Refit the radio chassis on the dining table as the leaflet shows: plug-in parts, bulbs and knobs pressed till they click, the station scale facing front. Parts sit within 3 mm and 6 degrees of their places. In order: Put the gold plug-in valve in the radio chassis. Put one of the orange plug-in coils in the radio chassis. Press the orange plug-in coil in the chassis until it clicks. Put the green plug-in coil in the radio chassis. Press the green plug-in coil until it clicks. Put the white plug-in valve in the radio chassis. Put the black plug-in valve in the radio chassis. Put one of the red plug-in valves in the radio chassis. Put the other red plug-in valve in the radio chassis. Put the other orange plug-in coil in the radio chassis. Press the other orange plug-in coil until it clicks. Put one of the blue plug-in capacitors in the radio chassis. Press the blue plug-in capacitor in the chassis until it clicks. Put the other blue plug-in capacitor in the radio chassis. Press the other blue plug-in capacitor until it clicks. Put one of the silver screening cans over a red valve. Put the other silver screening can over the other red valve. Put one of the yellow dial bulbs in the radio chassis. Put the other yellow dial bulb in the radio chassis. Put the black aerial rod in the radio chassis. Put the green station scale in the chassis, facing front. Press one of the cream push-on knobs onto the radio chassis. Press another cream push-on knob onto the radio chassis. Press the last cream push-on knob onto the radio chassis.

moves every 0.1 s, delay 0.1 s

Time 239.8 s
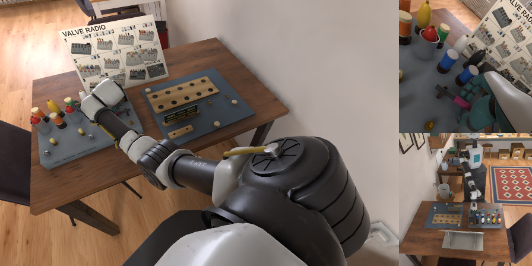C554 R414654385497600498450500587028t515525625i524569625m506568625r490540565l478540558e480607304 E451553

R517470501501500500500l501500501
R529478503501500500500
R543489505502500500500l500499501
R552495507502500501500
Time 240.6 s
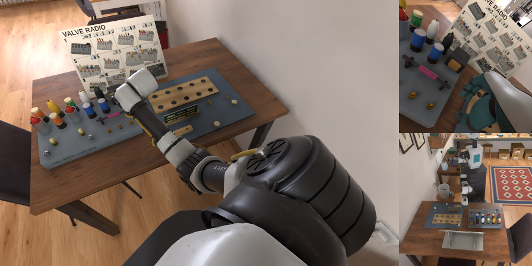C554 R444645389496600503450496587028t515525625i524569625m506568625r490540566l478539560e502619305 E451553

R557502507503501501500
R557503507
R556503507502500500500
R552504507502500500500
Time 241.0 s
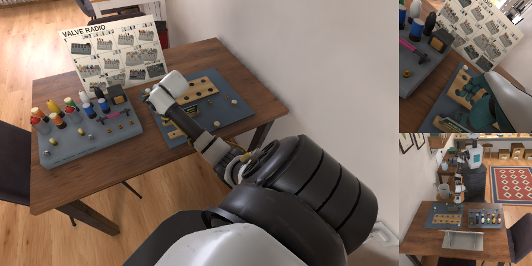C554 R467646393495600506451492587028t515525625i524569625m506568625r490540566l478539560e527621308 E451553

R544506505502501501500
R532506503
R518504501501500500500
hold
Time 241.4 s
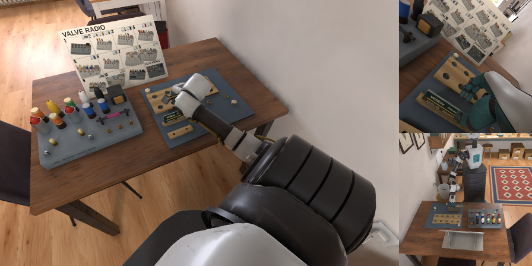C554 R482649395494599509452490587028t515525625i524569625m506568625r490540566l478539560e549616310 E451553

hold
hold
hold
R500499499
R500500500
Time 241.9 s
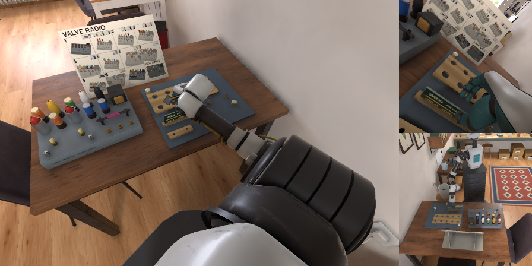C554 R483650395495599509452490587028t515525625i524569625m506568625r490540566l478539560e551615310 E451553

hold
hold
hold
R497503498500502500500t500503500i500497500m500497500
R495510498500503500500t500506499i500498500m500497499
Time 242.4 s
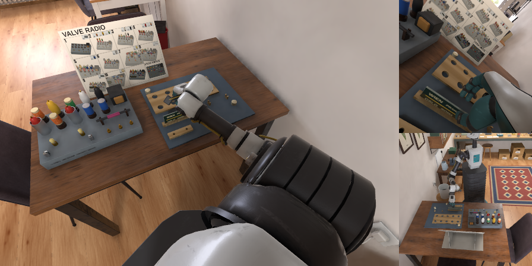C554 R483650395495599509452490587028t515525625i524569625m506568625r490540566l478539560e551616310 E451553

R496518498t500502500i500497500m500498500
R498522499t500506498m500497499l501500499
R500516498t500499500i500501500m500501500l501500500
Ri500500501m500501500
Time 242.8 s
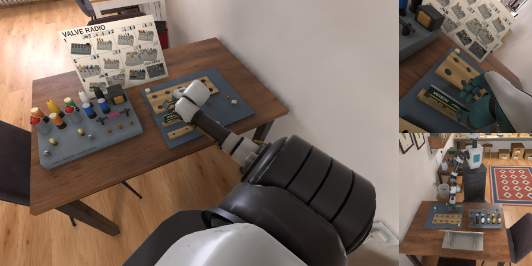C554 R482656395495599509454490588020t515530624i524565625m506565625r490540566l479539559e547619307 E451553

hold
Ri500499500
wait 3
R499498500
hold
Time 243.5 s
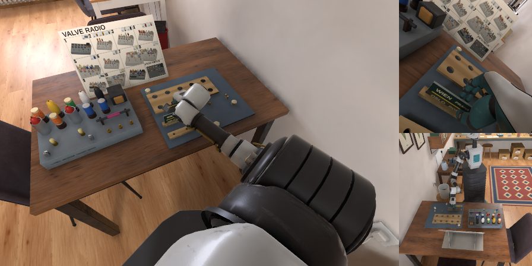C554 R482658395495599509454490588022t515528624i524565625m506566625r490540566l479539559e546619307 E451553

hold
hold
Rt500504500i500495500m500496500
hold
Rt500504500i500494500m500496500
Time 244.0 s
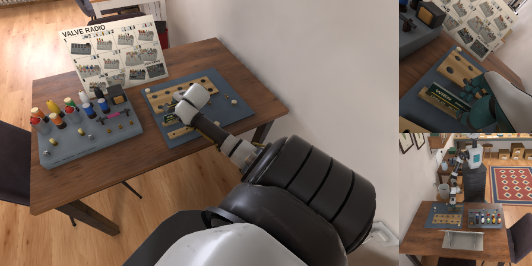C554 R482658395495599509454490588020t515529624i524564626m506565625r490540566l479539559e546619307 E451553

Rt500503500i500494499m500496500
Rt500503501i500494500m500496501
Rt500503500i500495500m500496500
Rt500505500i500495500m500495500
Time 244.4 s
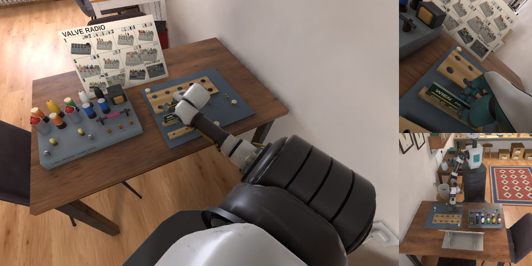C554 R482658395495599509454490588009t515534624i524556625m506559625r490540566l479539559e546619307 E451553

R500498499t500505500i500495500m500495500
Rt500503500i500498500m500495500
Ri499497499m500499499
Rt500508497i498495498m500498498r500500499l500500499
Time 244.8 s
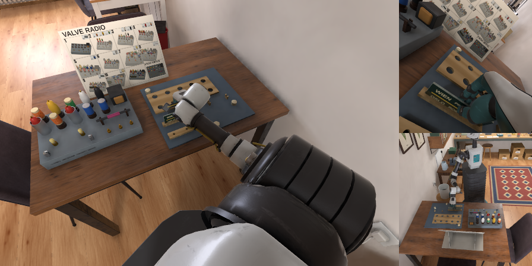C554 R482658395495599509454490588001t515537625i524553626m506554626r490540566l479539559e546619307 E451553

Rt501513495i498493497m500497497r500500497l500500497
R499496499t501514495m499496498
R499485498500501500500i498492497m499495498r500500497l501500497
R497472497500502500500r500500497l501501497
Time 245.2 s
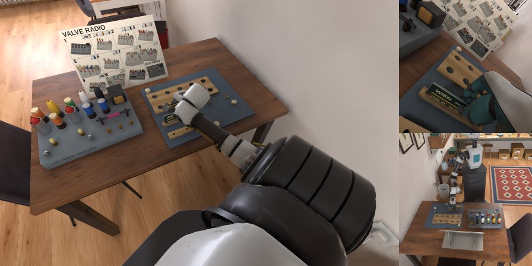C554 R482658395495599509454490588000t515538624i524553626m506553624r490540563l479539557e546619307 E451553

R491466493500505500500
R483467488500509500500r500500497l500500498
R475471482500513500500t502513496l500500498
R470474480500516500500r499501497
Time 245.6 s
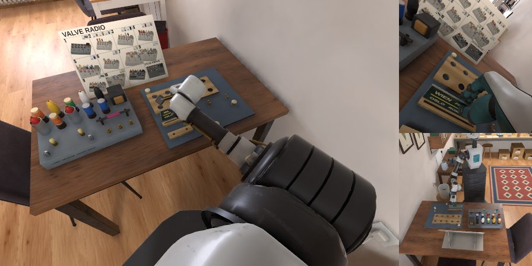C554 R479647393495599509460490591000t514538624i524552626m506553625r491540560l479540554e543619308 E451553

R468475478500517500500
R470476479500517499500l500501499
R474479481500515499500
R480484485500512500500r500501499l500501499
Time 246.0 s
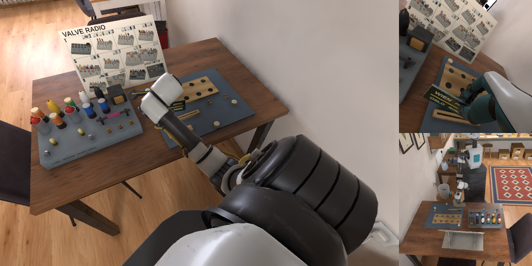C554 R467637385498599510482489598000t515538624i524552626m506554625r490541557l479540552e521625301 E451553

R489490491
R496495496
R499498498500500499500r500501499l500501499
R500499499
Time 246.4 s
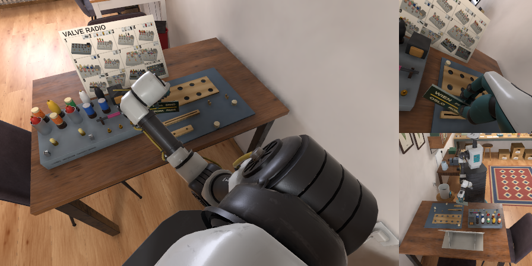C554 R462633381499599510492489599000t515538624i524552626m506554625r490542557l478541551e510625297 E451553

hold
B501500503
B502498514
B505497528
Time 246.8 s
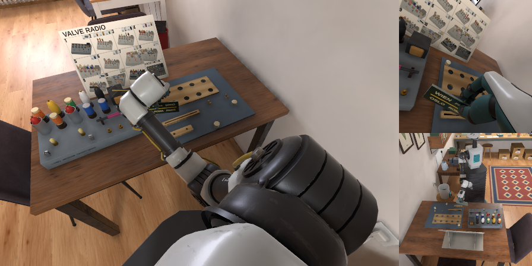C554 R462634381499599510492490599000t515538624i524552626m506554625r490542556l478542550e509625297 E451553

B508495543
B511494556
B513493566
B514493573
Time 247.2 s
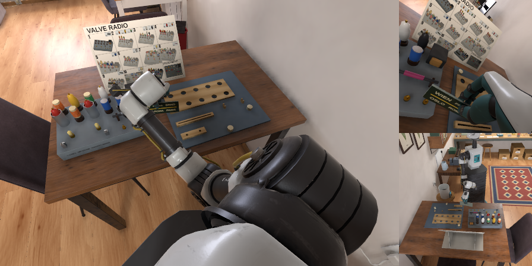C554 R462633382499599510492490599000t515538624i524552626m506554625r490542556l478542550e509625298 E451553

B514492577
B514492577
B514492573
B513493565
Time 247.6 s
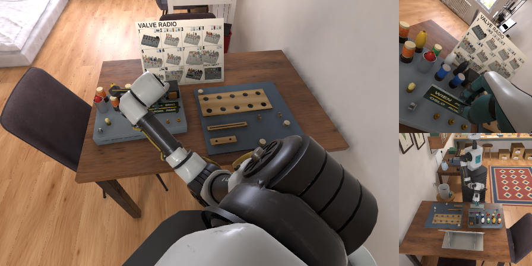C554 R462634381499599510492490599000t515538624i524552626m506554625r490542556l478542550e509625297 E451553

B511495555
B508496543
B505497528
R501497497 B502498514
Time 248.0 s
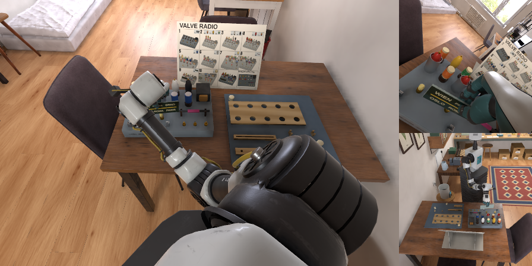C554 R462634381500599510492490599000t515538624i524552626m506554625r490542556l478542550e510625296 E451553

hold
Rt503513495m500496498r500501500
hold
hold
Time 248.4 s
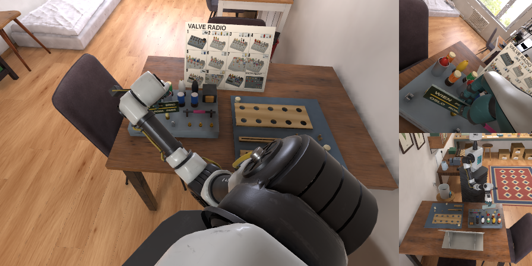C554 R462633381499599510492490599000t515538624i524552626m506554625r490543556l478542550e510625297 E451553

R490495494500503497500
R482492488500507495500
R479497485500507494500
R485507488501505495500
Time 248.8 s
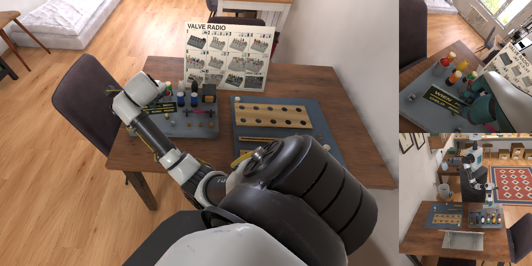C554 R460633380502599510494490599000t515538624i524552626m506554625r490543556l478542550e503624295 E451553

R493517493500503497500
R498519497
R501514499
R500505499
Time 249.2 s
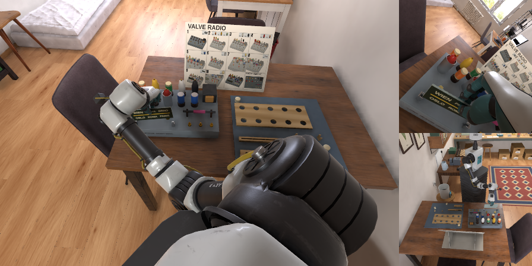C554 R456638377508599510501490600000t515538624i524552626m506554625r490543556l478542550e498624291 E451553

hold
hold
hold
hold
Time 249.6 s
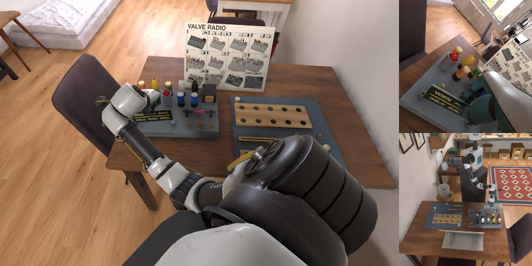C554 R455640377508599510501490600000t515538624i524552626m506554625r490543556l478542550e499624290 E451553

R500499500501504500500
R500500502502507500500
R499500501502507500500
hold
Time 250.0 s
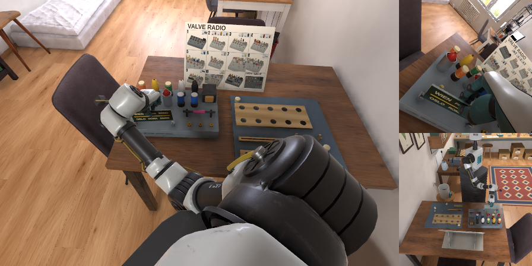C554 R455640377509599511506489599000t515538624i524552626m506554625r490543556l478542550e498624290 E451553

hold
hold
Ri498491497m500496499
hold
R500498498
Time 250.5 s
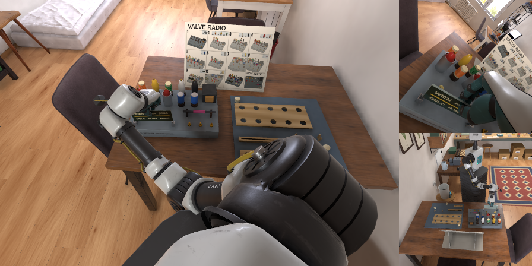C554 R455640377509599511508488599000t515538624i524552626m506554625r490543556l478542550e497623290 E451553

hold
hold
hold
R500499499502503498500
R500499499504506497500
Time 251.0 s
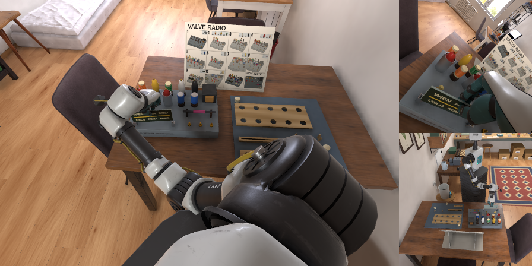C554 R455640377509599511508488599000t515538624i524551626m507554626r490543556l478542550e497623290 E451553

R500499498504505498500
hold
R500498499
hold
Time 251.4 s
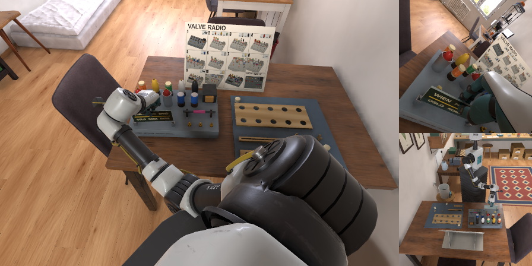C554 R455641377512598514513484598000t515538624i524551626m507554626r490543556l478542550e496623289 E451553

hold
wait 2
R500498499501501499500
R500499499
R500501499t503513496m499495498
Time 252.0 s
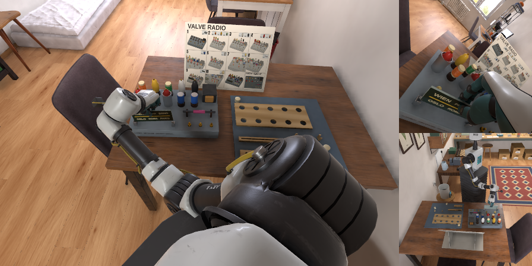C554 R455641377513598515514483598000t515538624i524551626m507554626r490543556l478542550e495623289 E451553

R500504499
R500506499
R499505498
R499504498
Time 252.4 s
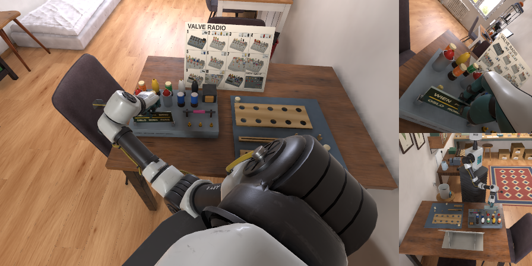C554 R455643378513598515514483598000t515538624i524551626m506554626r490543556l478542550e495623288 E451553

R499504498500500501500
R501505499500500503500
R502505499500500504500
R504506499500500505500
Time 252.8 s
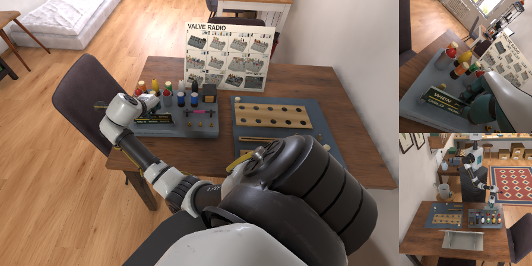C554 R455645378511598515515484598000t515538624i524551626m506554626r490543556l478542550e496624288 E451553

R503505499500500505500
R503504499500500504500
R501502498
R500501498
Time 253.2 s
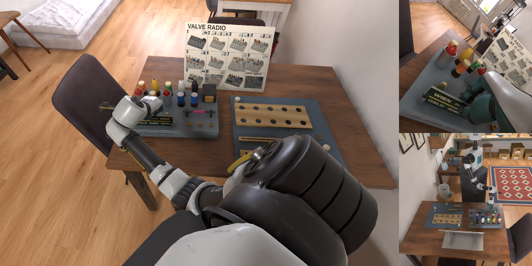C554 R456648378505599515515485598000t515538624i524551626m506554626r490543556l478542550e500625287 E451553

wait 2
Rt502507498i499496499m500497499
Rt501500500i500499500m500499500
Rt500498500i500502500m500502500
Rt500496500i501507501m500504500
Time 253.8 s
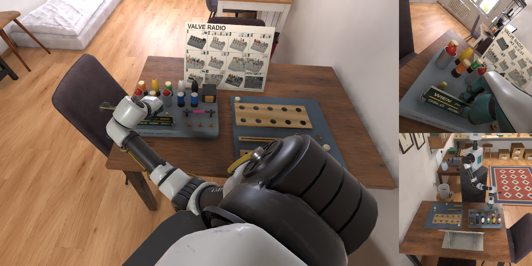C554 R456648378505599515516485598001t515537625i525552626m506554626r490543556l478542550e500625287 E451553

Rt500490499i500514499m500511499r500499502l500499501
Rt501483499i500524499m500515499r500500504l501498505
Rt500490500i500519499r500499504l500499504
Ri499507499m500506500r500497504l501498504
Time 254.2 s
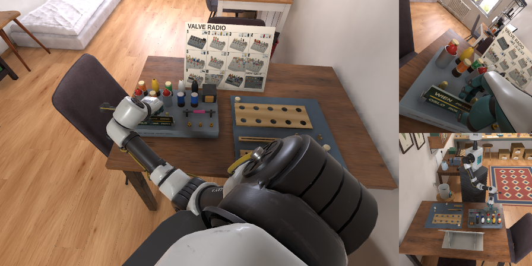C554 R456649377505599515516485598022t515527624i524564626m506565625r490543558l478541552e500625287 E451553

Rr500498504l500499504
Rt500501500r500499505l501499504
R501490499i500499500
R502476500
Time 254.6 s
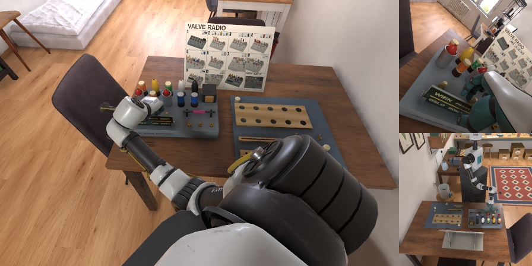C554 R456648377505599515516485598033t515523624i523571625m506571625r490540564l479539558e500625287 E451553

R507468503500502500500l500500501
R515469507500504500500
R528478513499506501500
R540487519499508501500
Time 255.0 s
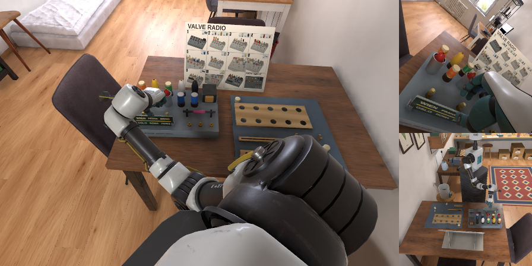C554 R460638380505599514519485597032t515523624i523571625m506571625r490540566l479539560e500624291 E451553

R548493523498511501500
R551497525498512501500
R550497525498511502500
R550498524498511502500
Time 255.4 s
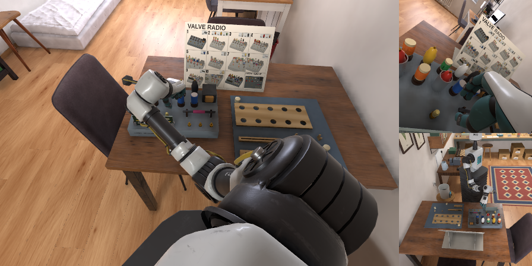C554 R476636388505599511531488594032t515523624i523571625m506571625r490540566l479539560e512623302 E451553

R550498524498511501500
R551499524498512501500
R550500524499511501500
R551501524499511501500
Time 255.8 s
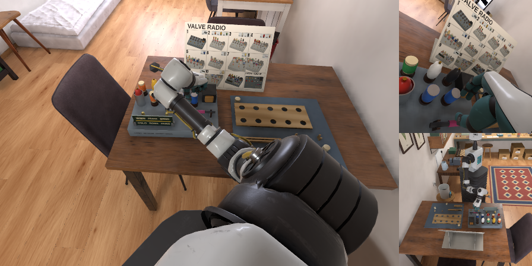C554 R498636399504600507547492588032t515523624i523571625m506571625r490540566l479539560e530618313 E451553

R550503524498511501500
R550503524498511501500
R549506525499511502500
R547511523499511502500
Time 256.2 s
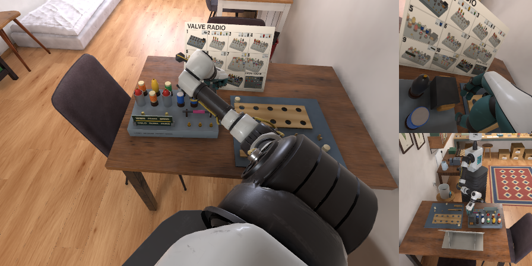C554 R516638408503600504559495581032t515523624i523571625m506571625r490540566l479539560e545610320 E451553

R545518522499510501500
R544525521499510501500
R540530519499509501500
R538531518499509501500
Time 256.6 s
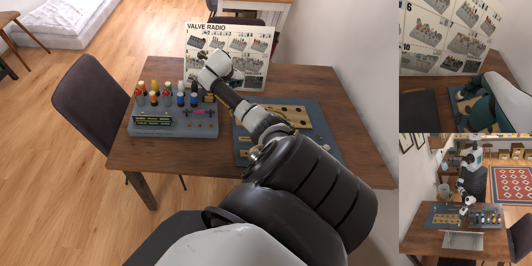C554 R536647418501600502571498570032t515523624i523571625m506571625r490540566l479539560e551604324 E451553

R532529515499507500500
R524525511500505500500
R515518506500503500500
R505508502
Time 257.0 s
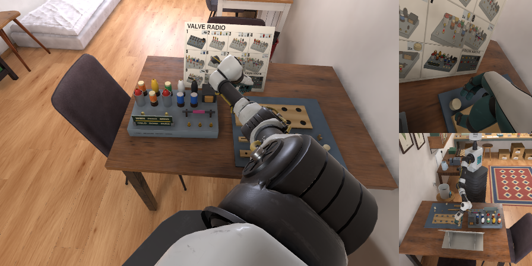C554 R549659424500600500577500563032t515523624i523571625m506571625r490540566l479539560e545602327 E451553

hold
hold
hold
hold
hold
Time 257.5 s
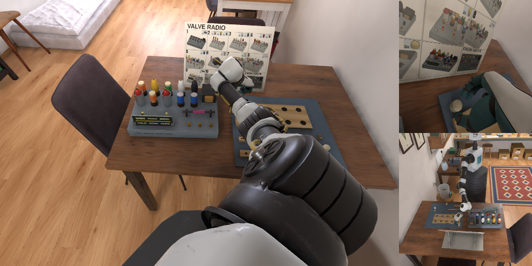C554 R549660425500600500578500563032t515523624i523571625m506571625r490540566l479539560e542602328 E451553

hold
R499497498
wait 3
R500506499
R501514499
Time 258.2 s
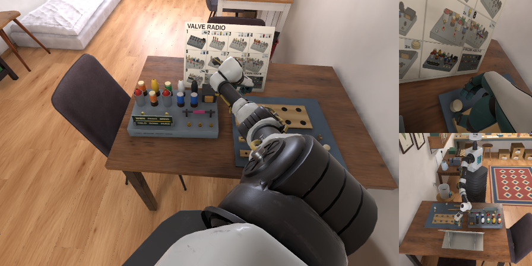C554 R549660425500600500578500563032t515523624i523571625m506571625r490540566l479539560e542602328 E451553

R501518499
R501514500
R501507500
R501501499
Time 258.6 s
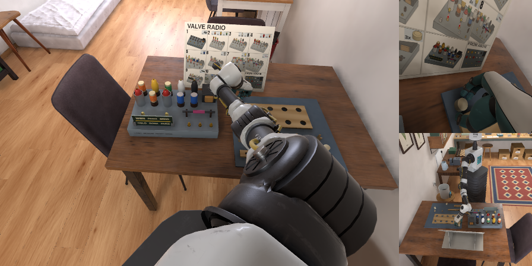C554 R550667425500600500578500563032t515523624i523571625m506571625r490540566l479539560e537602329 E451553

R501499498
hold
hold
hold
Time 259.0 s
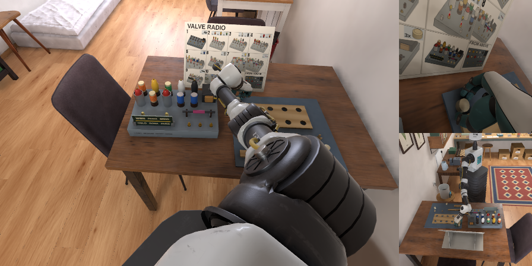C554 R550668426500600500578500563032t516523624i523571625m506571625r490540566l479539560e536602330 E451553

hold
R501498497
Rt499500500
hold
Rt498500500
hold
Rt497499500
Rt498504500i500496500m500495500
Rt499504500
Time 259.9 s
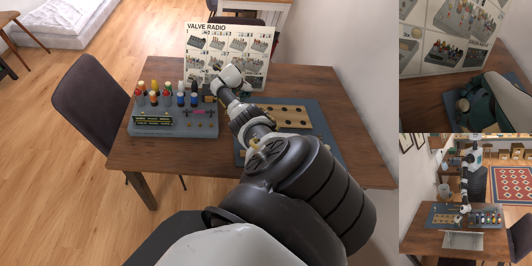C554 R550668426500600500578500563031t516524624i523571625m506571625r490540566l479539560e536602330 E451553

Rt499504500i500496500m500495500
Rt499505500i500496500m500495500
Ri500496500m500495500
Rt500499500i500495500m501500500
